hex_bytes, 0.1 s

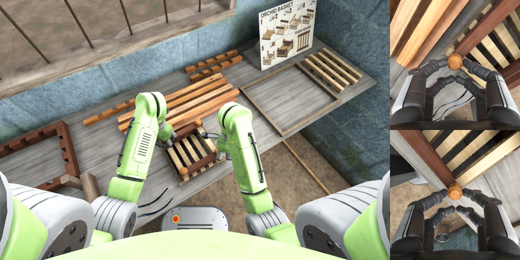R 112 688 270, 0 100 0, 10 0 99, 25, tips 18 -20 147, 18 20 146, -18 9 142, -18 -7 142. L -130 690 311, 0 100 0, 95 0 -30, 24, tips 19 20 146, 18 -21 147, -18 -7 143, -18 8 143. Base. Head 0 62. Camera 1600, 0 88 47, 100 0 0

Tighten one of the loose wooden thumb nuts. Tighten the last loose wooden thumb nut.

8057FB7F57FE7FE81EECD8008008008008008008007F3801800800800800800800800800800ECA8008008008007F2802800800800800800800800800800800800
